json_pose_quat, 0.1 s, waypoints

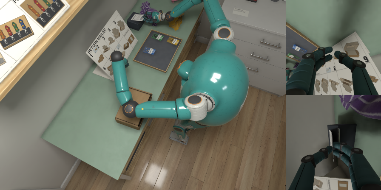R 643 -455 954, 92 -2 -38, -38 1 -92, 0, tips 0 -10 145, 12 6 146, -12 5 147. L 560 68 1003, 21 -33 -92, 71 70 -9, 4, tips 0 11 145, 12 -10 146, -12 -10 146. Base. Camera 69 630 2032, 23 -37 -90, -90 -44 -5
{"right": {"position": [0.643, -0.455, 0.954], "rotation": [0.387, -0.581, 0.595, -0.399], "gripper": 0.000, "thumb": [0.000, -0.010, 0.145], "index": [0.012, 0.006, 0.146], "middle": [-0.012, 0.005, 0.147]}, "left": {"position": [0.560, 0.068, 1.003], "rotation": [0.161, 0.371, 0.907, -0.115], "gripper": 0.004, "thumb": [0.000, 0.011, 0.145], "index": [0.012, -0.010, 0.146], "middle": [-0.012, -0.010, 0.146]}, "base": [0.000, 0.000, 0.000]}

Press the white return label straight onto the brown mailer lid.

{"right": {"position": [0.643, -0.455, 0.993], "rotation": [0.338, -0.612, 0.623, -0.352], "thumb": [0.000, -0.009, 0.144], "index": [0.012, 0.005, 0.146], "middle": [-0.012, 0.004, 0.146]}, "left": {"position": [0.560, 0.068, 1.002], "rotation": [0.161, 0.370, 0.907, -0.120], "middle": [-0.012, -0.010, 0.147]}}
